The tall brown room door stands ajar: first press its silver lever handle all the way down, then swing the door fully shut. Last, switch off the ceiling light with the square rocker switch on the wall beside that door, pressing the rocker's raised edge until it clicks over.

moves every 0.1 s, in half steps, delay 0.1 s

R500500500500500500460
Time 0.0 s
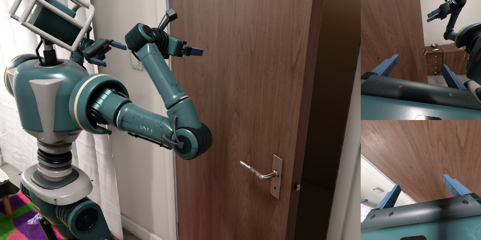C524 R501567532556529577575521438110e503611456 L433592604580511441441535427110e364657632

R504510498496498498460
R510526494490492496460
R520544491482488493460
R527558487474484491460
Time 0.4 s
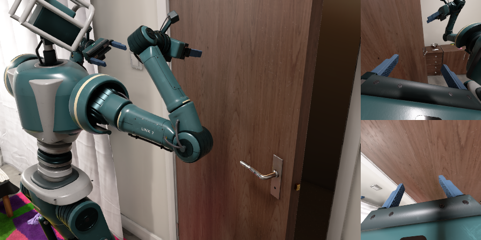C524 R503571531554532578578516440084e504615458 L433592604580511441441535427110e364657632

R529568483469480489466e493570522
R529570479469480489500e478566505
R531570477469482489500e470558491
R531570475469482489500e465550484
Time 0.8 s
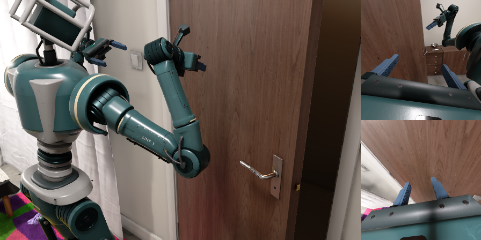C524 R509585527546544577586497450048e503629463 L433592604580511441441534427110e364657632

R531570475469482489500e463544478
R533570474469480489500e459536472
R533570472469480487500e456528468
R533568470469482487500e456520464
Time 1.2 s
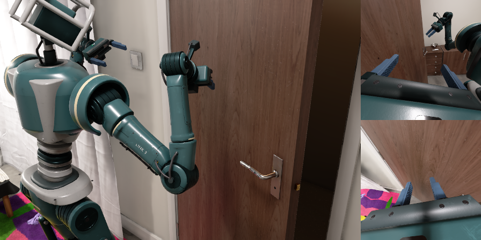C524 R516600522539557572592481465046e494639459 L433592604580511441441535427110e364657632

R533568470469482489500e456510462
R535568470469480489500e456502460
R535566470469480489500e458494458
R535566468469482487500e462490462
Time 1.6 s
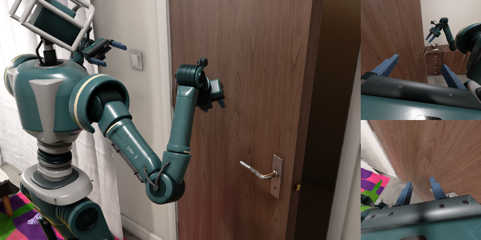C524 R524614516535569563593467485046e485642451 L433592604580511441441535427110e364657632

R535566470469482487500e471496475
R535566470469480489500e481500487
R537566472469480489500e485500489
R537566472469480489500
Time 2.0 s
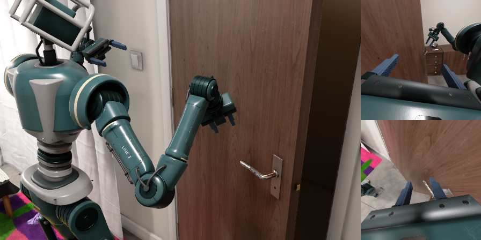C524 R532628510533579551590458507046e478641445 L433593604580511441441535427110e364657632

R537564472471480489500
R537564474471480489500
R533560478471482489500
R527550485475486489500
